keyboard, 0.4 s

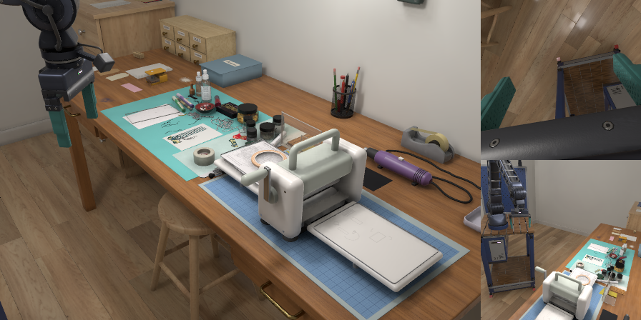R -311 380 779, 0 100 0, -13 0 -99, 110. Camera 705, -1 51 86, 100 2 0

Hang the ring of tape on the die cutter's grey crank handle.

> d13 f7 w13 q2 l1 x12
